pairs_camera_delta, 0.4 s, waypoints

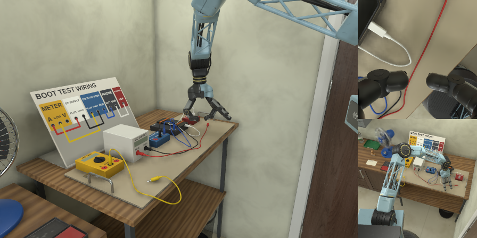R 106 4 1144, 7 94 34, 99 -9 4, 22, tips 0 -24 158, 30 125 157, 0 22 160, -30 122 159. Base. Camera 452, 0 -95 -32

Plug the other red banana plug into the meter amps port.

position x=+41 y=+5 z=+119 rotation rx=+0.4 ry=+13.1 rz=+7.0 thumb thumb_x=+0 thumb_y=-1 thumb_z=+0 index index_x=+0 index_y=+0 index_z=+0 middle middle_x=+0 middle_y=+0 middle_z=+0 ring ring_x=+0 ring_y=+3 ring_z=-3 | base forward=+0 left=+0 turn_left=+0.0
